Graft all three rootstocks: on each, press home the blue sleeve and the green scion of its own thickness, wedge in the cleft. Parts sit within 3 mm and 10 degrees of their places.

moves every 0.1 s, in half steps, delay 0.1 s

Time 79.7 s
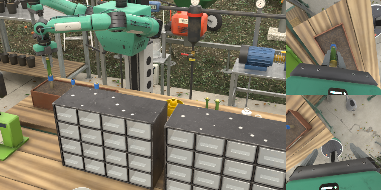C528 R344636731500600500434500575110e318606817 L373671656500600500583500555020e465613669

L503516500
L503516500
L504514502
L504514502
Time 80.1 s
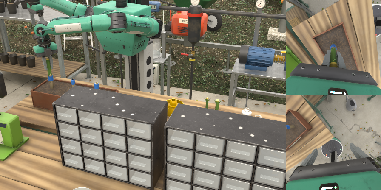C528 R344636731500600500434500575110e318606816 L373673656500600500583500555020e465614668

L503514500
L503514500
L503514500
L503514500
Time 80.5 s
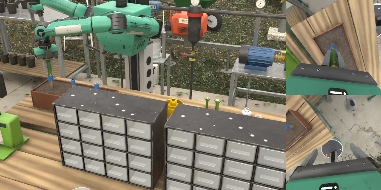C528 R344636731500600500434500575110e318606816 L373676656500600500583500555020e465615668

L503512500
L503512500
L503514500
L503514500e494504502
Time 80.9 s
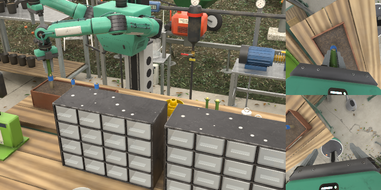C528 R344636731500600500434500575110e318606816 L373678656500600500583500555020e465616667

L503514500
L503518500
L503522500
L503526500
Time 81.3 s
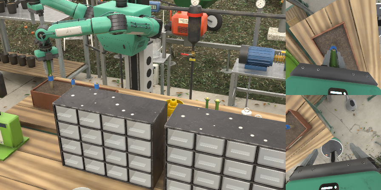C528 R344636731500600500434500575110e318606816 L373679656500600500583500555020e465616667

L503530500
L503536500
L503540500
L502500499
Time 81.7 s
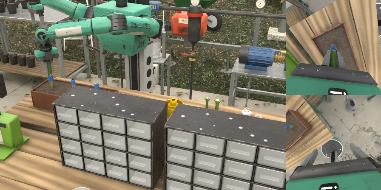C528 R344636731500600500434500575110e318606816 L373679656500600500583500555019e465616667

hold
hold
hold
hold
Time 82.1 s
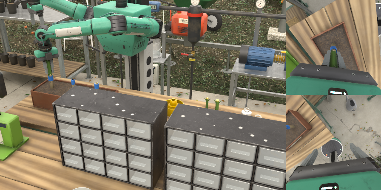C528 R344636730500600500434500575110e318606816 L373679656500600500583500555020e465617667

hold
L503496500
L503492500
hold
R504498502
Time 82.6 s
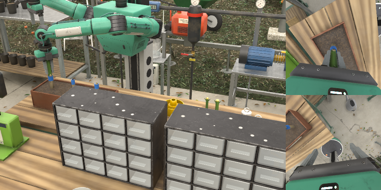C528 R344636731500600500434500575110e318606816 L373679656500600500583500555019e465616667

hold
hold
L504498502
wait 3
L504498502500500500522
hold
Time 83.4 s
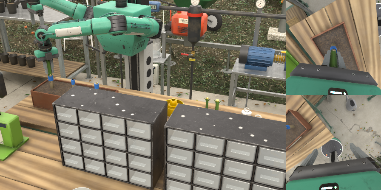C528 R344636731500600500434500575110e318606817 L373679656500600500583500555019e466616667

hold
L503498500
hold
L503482500
L503458500
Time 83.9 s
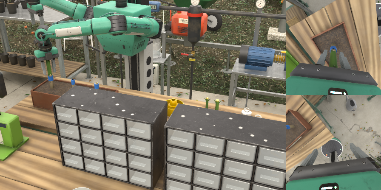C528 R344636731500600500434500575110e318606817 L373679656500600500583500555041e466616667

L503432503
L503412503500500500497e491466520
L508402501e493458524
L514398499500500500497e497462521
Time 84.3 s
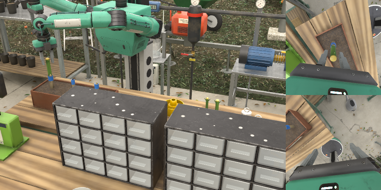C528 R344636731500600500434500575110e318606817 L373663656500600500583500555038e465611669

L539412491500498500500e522464505
L570434484500494500500
L595462476500492500500
L605486473500492500500e593488468
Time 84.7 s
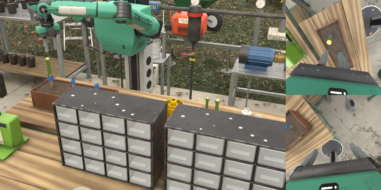C528 R344636731500600500434500575110e318606816 L383646654500600500582500558035e473602670

L606496475500492500500e595492471
L605498476500494500500e595498474
L605498476500494500500e593500478
L605500476502492499500e593504483
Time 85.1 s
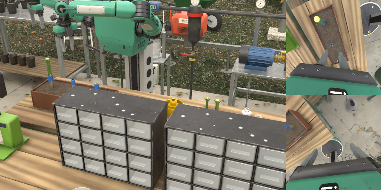C528 R344636731500600500434500575110e318606817 L406645648499600500579501562035e495599663

L606498475502492499500e592508489
L606500475500492500500e589512491
L606498475499494498500e590514496
L605498476500494500500e585516500
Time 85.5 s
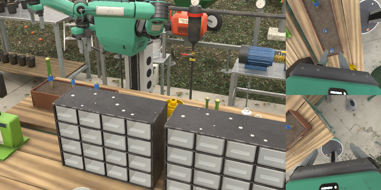C528 R344636730500600500434500575110e318606817 L429645642499600500575501567035e518600661

L605498476502492499500e585518505
L605498476502492499500e582520508
L603498477500494500500e580524509
L603498477499494498500e578526513
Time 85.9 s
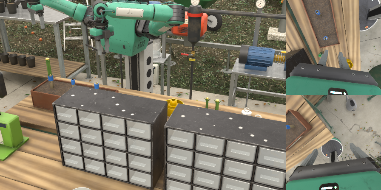C528 R344636730500600500434500575110e318606817 L452645637500600500571500570035e538604662

L605498476499492498500e574528517
L602498476500492500500e571530520
L602498476500492500500e566530521
L603498477502492499500e562532522
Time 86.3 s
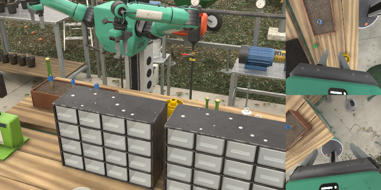C528 R344636730500600500434500575110e318606816 L475645631499600500567501574035e556611666

L603498477502494499500e559532524
L605498476499494498500
L603496477499492498500
L603498477500492500500
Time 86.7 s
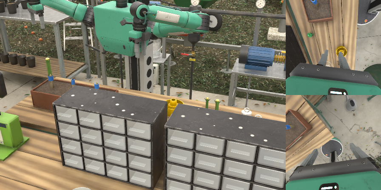C528 R344636730500600500434500575110e318606816 L498645625500600500563500578035e571619672

L602498476500492500500
L600498477499492498500e539528525
L602500478499494498500e535528523
L602504478500494500500e529524523
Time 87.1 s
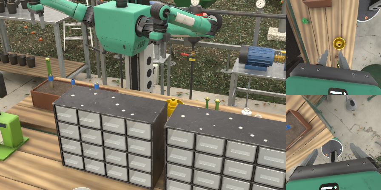C528 R344636730500600500434500575110e318606816 L521645620500600500558500581035e581627678

L599514478502492499500e528524524
L596524478499492498500e526526522
L592538479499492498500
L587550480499492498500
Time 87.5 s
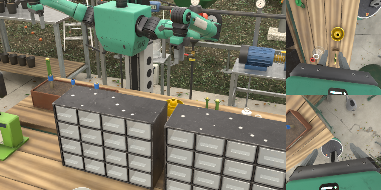C528 R344636730500600500434500575110e318606816 L543650614499600500554500584035e588633684

L581560482499492498500
L577566483499492498500
L573570484500494500500
L570570484500494500500
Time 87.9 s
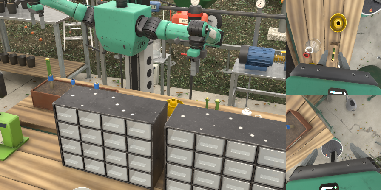C528 R344636730500600500434500575110e318606816 L561665610500600500548500588035e593643689

L564570486499492498500
L557568487499492498500
L538558492
L519544498
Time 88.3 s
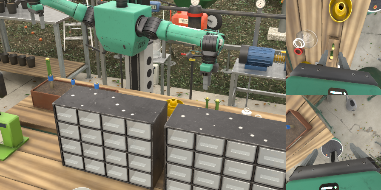C528 R344636730500600500434500575110e318606816 L575681606500600500544500590035e596650693

L506526501
L500512503
L498504504
hold
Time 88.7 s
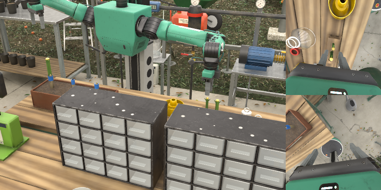C528 R344636730500600500434500575110e318606816 L576686606500600500544500590035e597651694

hold
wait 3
L495496504
hold
L498496504
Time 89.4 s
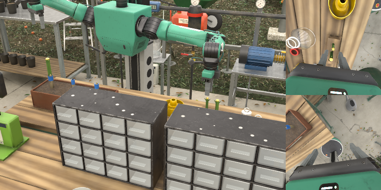C528 R344636730500600500434500575110e318606816 L576687606500600500544500590035e597652694

hold
hold
L498510504
L497526503500500500497
L498542501
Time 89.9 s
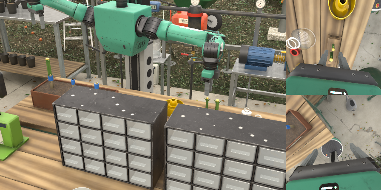C528 R344636730500600500434500575110e318606816 L575687606500600500544500590035e597652695

L500552503500500500497
L500554503
L500552503498500501497
L500540503
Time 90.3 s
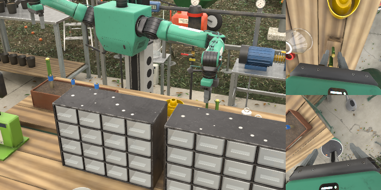C528 R344636730500600500434500575110e318606816 L575699606500600500544499590029e598653696

L500528503500500500497
L498512501
L500502503500500500497
L500496503
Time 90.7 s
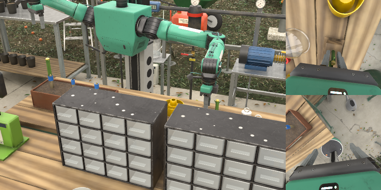C528 R344636730500600500434500575110e318606816 L575706606500600500544500590023e598653696

L500496503498500501497
hold
L500496503499500498497
hold
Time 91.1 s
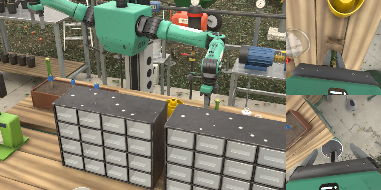C528 R344636730500600500434500575110e318606816 L575706606500600500544500590017e599653697

L498496504500500500497
hold
L500498503500500500497
hold
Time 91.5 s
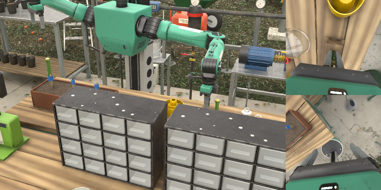C528 R344636730500600500434500575110e318606816 L575706606500600500544500590011e599653697

L500496503
L500482503
L500462503
L500436503
L495412504
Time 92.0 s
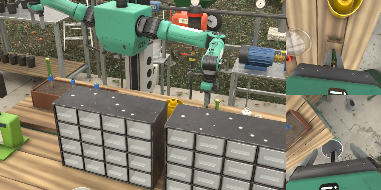C528 R344636730500600500434500575110e318606816 L575700606500600500544500590011e599653696

L478404508500496500500
L455408514500492500500
L434420518500490500500
L418432521500488500500
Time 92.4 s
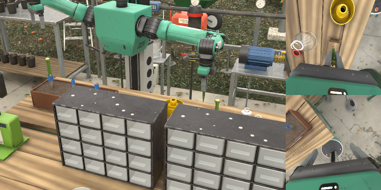C528 R344636730500600500434500575110e318606816 L568681608500600499540501592011e597650694

L408450524500488500500
L402468526502488499500
L400478526500488500500
L397482526500488500500
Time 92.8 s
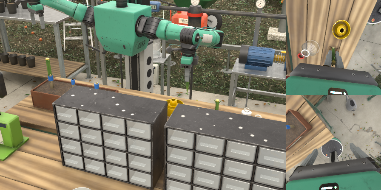C528 R344636730500600500434500575110e318606816 L548671612501600500531500595011e594645689

L397482526501488502500e471460472
L395482527501488502500
L398480527498488501500
L395484527498490501500
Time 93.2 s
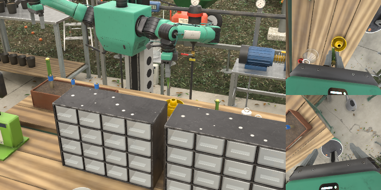C528 R344636730500600500434500575110e318606816 L525668617501600500522500597011e588637683

L395482527501490502500
L397482526501488502500e445450462
L397482526500488500500
L397480526498488501500
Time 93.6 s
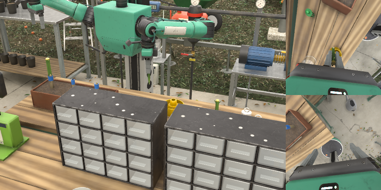C528 R344636730500600500434500575110e318606816 L502664622501600500514500599011e578628675

L395482527498488501500
L397482526500488500500e426452467
L398482524501488502500e425452471
L397482526500488503500e420460472
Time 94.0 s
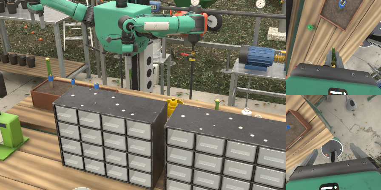C528 R344636730500600500434500575110e318606816 L478661628501600500504500600011e564618667

L400484526498488501500e417464475
L400482526500488500500e413464479
L398482524500488500500e407468481
L397482526498488501500e405472485
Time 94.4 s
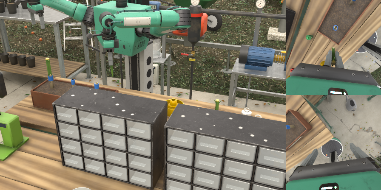C528 R344636730500600500434500575110e318606816 L455657633501600500495500600011e546609662

L397482526498488501500e404474491
L398482527500488503500e402476495
L400482526501490502500e401480499
L398484524500490500500e399484503
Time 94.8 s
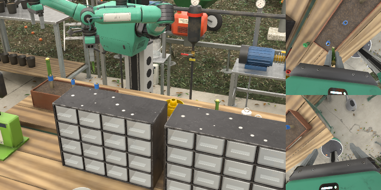C528 R344636730500600500434500575110e318606816 L432654638500600500485500599011e525603660

L401484525498488501500e400486507
L408484524498488501500e406490512
L430494519498492501500e425498510
L458508512500496503500
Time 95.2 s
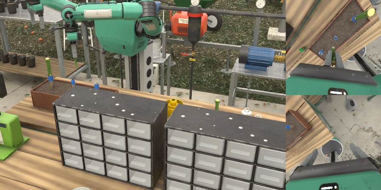C528 R344636731500600500434500575110e318606817 L410651643501600500477500597011e503599662

L483514504
L497512500500498500500
L503506500
hold
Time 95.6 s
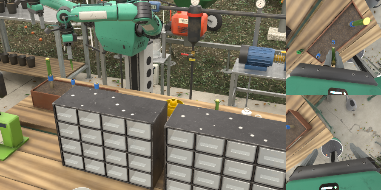C528 R344636730500600500434500575110e318606817 L406654643500600500475500597011e497600662

hold
hold
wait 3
L507500499
hold
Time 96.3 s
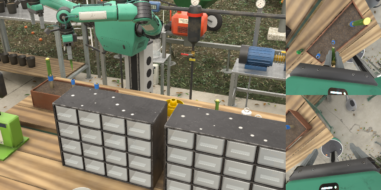C528 R344636731500600500434500575110e318606817 L406654643500600500475500597011e497600662

hold
hold
hold
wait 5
L497514500
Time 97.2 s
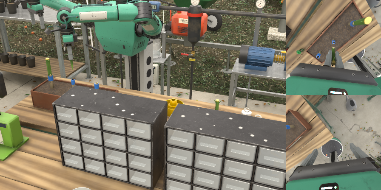C528 R344636731500600500434500575110e318606817 L406654643500600500475500597011e498601662

L492530499
L493544498
L497546500e491518492
L501538502e495514494
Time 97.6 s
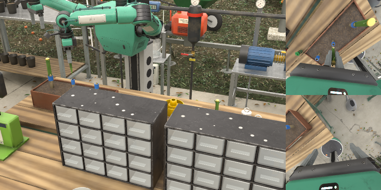C528 R344636731500600500434500575110e318606817 L405660643501600500475500597011e496604661

L501526502e496512495
L503520500
L503516500
L503510500
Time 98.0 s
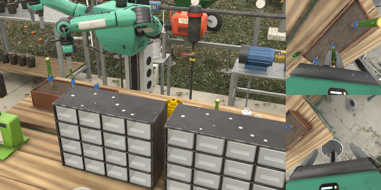C528 R344636731500600500434500575110e318606817 L404667643500600500475500597011e496606660

hold
hold
hold
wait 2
L504502502
